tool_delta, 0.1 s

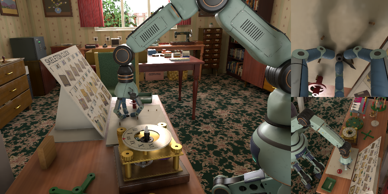R -81 353 768, 0 100 -1, -99 0 16, 21, tips 0 -19 132, 16 9 132, -16 9 132. Base. Camera 360, -1 33 94, 100 2 0

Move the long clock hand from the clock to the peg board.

R500500499500500500503t500499500i501501500m498501501
